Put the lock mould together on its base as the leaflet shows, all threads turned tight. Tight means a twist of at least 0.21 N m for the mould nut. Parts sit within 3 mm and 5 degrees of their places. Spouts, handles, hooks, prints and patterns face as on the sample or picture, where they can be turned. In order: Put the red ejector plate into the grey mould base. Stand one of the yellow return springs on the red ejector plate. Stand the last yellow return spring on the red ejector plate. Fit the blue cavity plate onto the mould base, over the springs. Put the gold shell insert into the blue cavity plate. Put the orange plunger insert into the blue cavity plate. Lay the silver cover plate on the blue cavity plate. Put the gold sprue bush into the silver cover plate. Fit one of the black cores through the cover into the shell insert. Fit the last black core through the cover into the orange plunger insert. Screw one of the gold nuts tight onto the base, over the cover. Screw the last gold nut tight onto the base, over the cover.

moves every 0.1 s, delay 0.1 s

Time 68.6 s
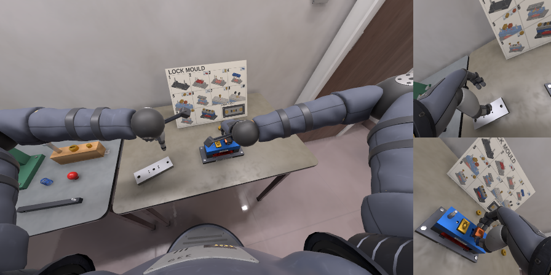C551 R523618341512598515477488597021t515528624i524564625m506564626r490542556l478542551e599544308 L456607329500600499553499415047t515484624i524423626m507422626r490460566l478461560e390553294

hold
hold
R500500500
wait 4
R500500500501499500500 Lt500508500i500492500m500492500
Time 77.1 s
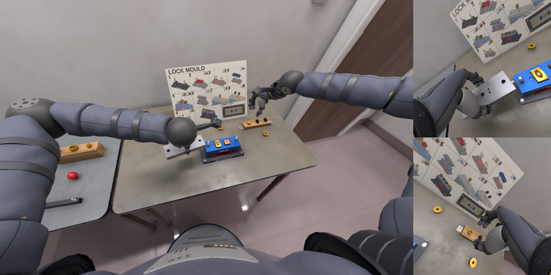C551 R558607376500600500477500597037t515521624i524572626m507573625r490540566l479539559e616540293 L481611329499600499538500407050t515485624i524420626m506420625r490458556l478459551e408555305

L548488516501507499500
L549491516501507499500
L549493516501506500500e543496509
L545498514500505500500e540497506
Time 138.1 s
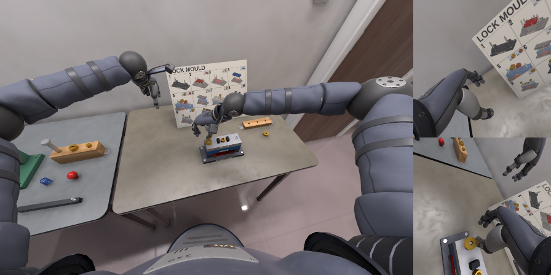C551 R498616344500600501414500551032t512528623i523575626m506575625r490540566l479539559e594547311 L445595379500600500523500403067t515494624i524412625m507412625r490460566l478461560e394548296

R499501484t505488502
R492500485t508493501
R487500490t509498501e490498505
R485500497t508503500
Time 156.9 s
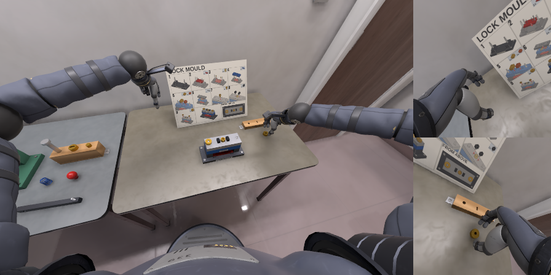C551 R579631367500600500502500600040t515519624i524574626m507574625r490540566l479539559e624549285 L445594379500600500523500403067t515494624i524412625m507412625r490460566l478461560e394547296

R500514500
R500507500
R500502500
hold
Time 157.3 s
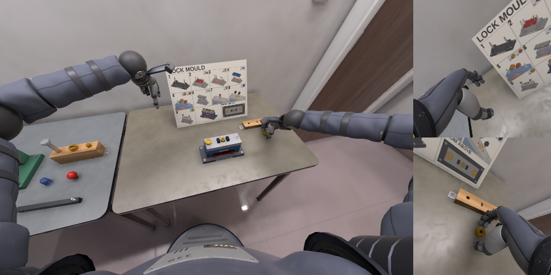C551 R579638367500600500502500600040t515519624i524574626m507574625r490540566l479539559e623552286 L445594379500600500523500403067t515494624i524412625m507412625r490460566l478461560e394547296

hold
Rt500505500i500494500m500495500
hold
Ri500493500m500495500
Rt500504500i500494500m500495500
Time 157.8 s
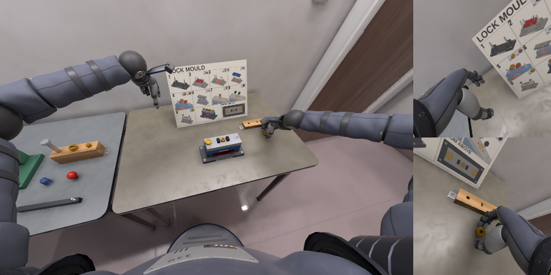C551 R579638367500600500502500600031t515523624i524569626m506570625r490540566l479539559e623552286 L445594379500600500523500403067t515494624i524412625m507412625r490460566l478461560e394547296

Rt500504500i500494500m500495500
Rt500504500i500493500m500495500
Rt500504500i500493500m500495500
Rt500499500i500498499m500495500
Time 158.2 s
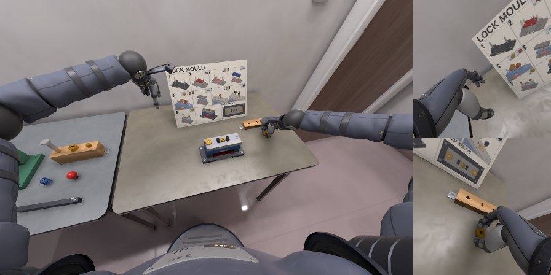C551 R579638367500600500502500600022t515526624i524562626m506565626r490540566l479539559e623552286 L445594379500600500523500403067t515494624i524412625m507412625r490460566l478461560e394547296

Rt501507498i499496498m500497498
Rt502518495i498492497m499494497r500500498l500501498
Rt503529490i498487496m499490495r500500497l501500497
Rt503529490i498486495m499488495l501500497
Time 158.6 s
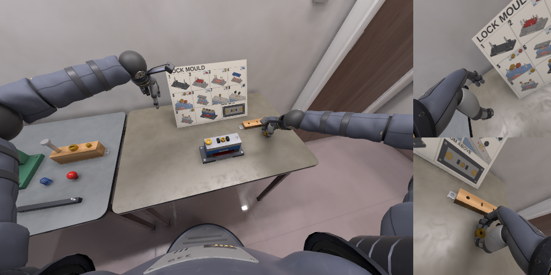C551 R579638367500600500502500600019t515528624i524561625m506563625r490540565l479539558e623552286 L445594379500600500523500403067t515494624i524412625m507412625r490460566l478461560e394547296

R500496500500499500500i498485494m500487494r500500497l501501498
R499489500t502527490r500500497l500500498e501491498
R494481497500497500500l500500498
R484473492500492500500i496486495r500500497l500500498
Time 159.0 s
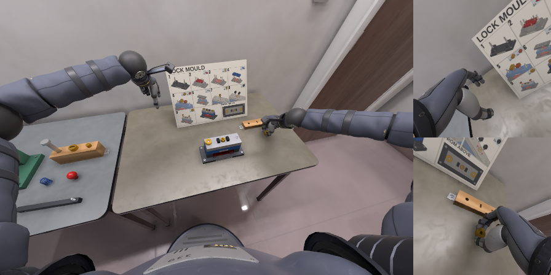C551 R578635367500600500501500600017t515529624i525559625m507563625r490540561l479540555e623551286 L445594379500600500523500403067t515494624i524412625m507412625r490460566l478461560e394547296

R476470487500488500500
R471471484500485500500t504528489r500501497l500501498
R467474483500484500500
R465477482500483500500e498489501
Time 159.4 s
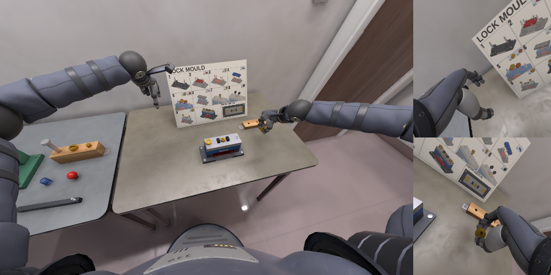C551 R567623361500600500482500598018t515529624i523560626m507563625r491541558l479540553e625546283 L445594379500600500523500403067t515494624i524412625m507412625r490460566l478461560e394547296

R464480482500483500500t503527490r499501499l500501499e496487503
R463481481500483500500
R463482481499483500500
R463484481499484501500r500501499l500501499
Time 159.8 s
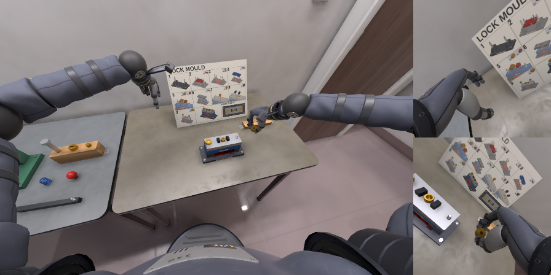C551 R551613353501600501457500590018t515529624i523560626m507563625r490542557l478541552e623541284 L445594379500600500523500403067t515494624i524412625m507412625r490460566l478461560e394547296

R464488482500485501500
R467492483500487500500
R475498487500491500500
R486506492500495501500e494497507
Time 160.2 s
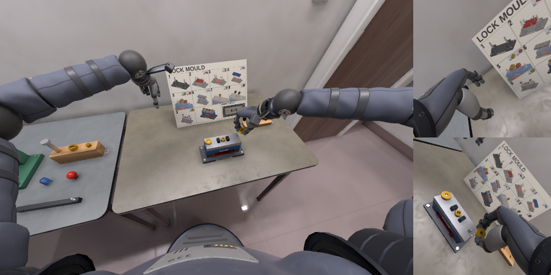C551 R538609346501600500440500580018t515529624i523560626m507563625r490543556l478542551e619538288 L445594379500600500523500403067t515494624i524412625m507412625r490460566l478461560e394547296

R495508497e497499504
Re498500502
R500501500
hold
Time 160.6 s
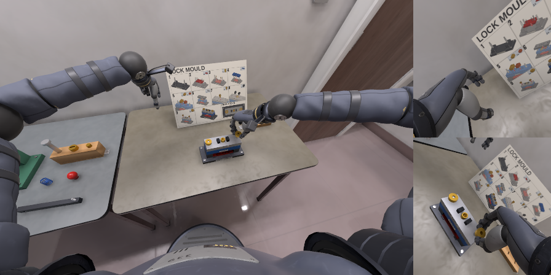C551 R534612344500600500437499577018t515529624i523560626m507563625r490543556l478542551e618538290 L445595379500600500523500403067t515494624i524412625m507412625r490460566l478461560e394547296

hold
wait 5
R499500500
R498501501499500501500
R498502501
